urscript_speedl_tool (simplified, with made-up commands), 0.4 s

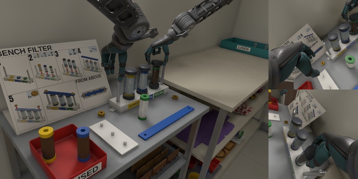R 138 310 967, 0 100 1, -100 0 9, 59, tips 16 9 125, 24 82 126, 6 84 125, -10 41 58. L -44 270 663, 1 100 1, 57 0 -82, 54, tips 15 -12 125, 24 -81 126, 7 -82 125, -10 -41 66. Base. Camera 487, 4 44 90, 100 -9 0

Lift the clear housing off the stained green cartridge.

right: speedl(in_tool([-0.003, 0.000, 0.000, 0.00, 0.00, 1.95]), a=5)
right: rq_move(87)
right: set_thumb([0.000, 0.003, 0.000])
right: set_index([0.000, 0.002, 0.000])
right: set_middle([0.000, 0.000, 0.000])
right: set_ring([0.000, -0.002, 0.015])
left: speedl(in_tool([0.000, 0.000, 0.000, 0.00, 0.00, 0.00]), a=5)
left: rq_move(112)
left: set_thumb([0.000, 0.000, 0.000])
left: set_index([0.000, 0.000, 0.000])
left: set_middle([0.000, 0.000, 0.000])
left: set_ring([0.000, 0.000, 0.000])
set_base([0.000, 0.000, 0.000])
